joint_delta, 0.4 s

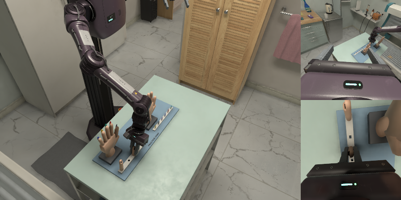R joints 71 37 -109 46 -63 -10 16, 546 -457 50, -1 -34 -94, -100 3 0, 16. L joints -38 67 71 143 -55 19 -83, 416 217 518, 64 -64 -41, -69 -72 5, 110. Torso joints 917. Base. Camera 968 -987 1107, -36 60 -71, 86 52 0

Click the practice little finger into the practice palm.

R522523507540478488509484 L500499500500500500500500 B500500500
